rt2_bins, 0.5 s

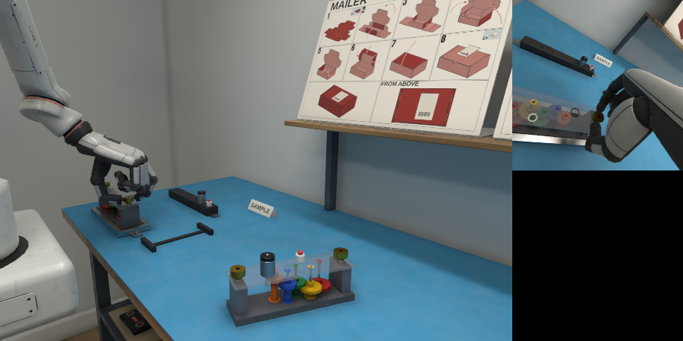R 393 276 74, 6 -2 -100, 94 -35 7, 13, tips 24 41 154, 26 89 157, 9 62 99, -14 58 89, -31 58 80. Base. Camera 93 -605 361, 61 76 -23, 78 -62 -1

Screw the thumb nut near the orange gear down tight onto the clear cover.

0 128 128 128 128 128 128 255 117 137 127 138 120 127 128 128 128 128 128 128 128 128 128 128 128 128
